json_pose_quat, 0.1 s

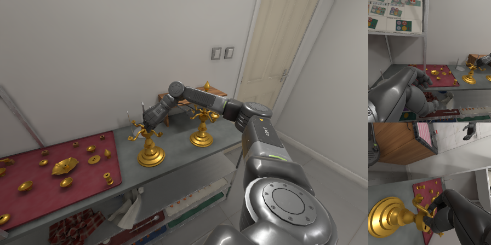R 520 -334 199, 51 10 -85, -17 98 1, 0, tips 15 36 124, 16 57 125, 7 45 63, -10 43 56, -22 41 51. L 301 318 365, 8 -70 -71, -98 10 -20, 40, tips 15 -20 124, 21 -74 125, 4 -74 125, -12 -75 122, -27 -77 109. Base. Head -47 33. Camera 61 -65 584, 56 -61 -56, -73 -68 1
{"right": {"position": [0.520, -0.334, 0.199], "rotation": [0.268, -0.083, 0.959, 0.027], "gripper": 0.000, "thumb": [0.015, 0.036, 0.124], "index": [0.016, 0.057, 0.125], "middle": [0.007, 0.045, 0.063], "ring": [-0.010, 0.043, 0.056], "little": [-0.022, 0.041, 0.051]}, "left": {"position": [0.301, 0.318, 0.365], "rotation": [0.210, 0.594, -0.710, 0.315], "gripper": 0.040, "thumb": [0.015, -0.020, 0.124], "index": [0.021, -0.074, 0.125], "middle": [0.004, -0.074, 0.125], "ring": [-0.012, -0.075, 0.122], "little": [-0.027, -0.077, 0.109]}, "base": [0.000, 0.000, 0.000], "head": [-0.819, 0.577]}

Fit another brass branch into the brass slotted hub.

{"right": {"position": [0.520, -0.330, 0.198], "rotation": [0.270, -0.024, 0.963, 0.010], "thumb": [0.019, 0.064, 0.111], "index": [0.022, 0.028, 0.111], "middle": [0.007, 0.044, 0.063], "ring": [-0.011, 0.043, 0.056], "little": [-0.021, 0.041, 0.051]}, "left": {"rotation": [0.209, 0.594, -0.710, 0.314], "thumb": [0.015, -0.019, 0.124]}}
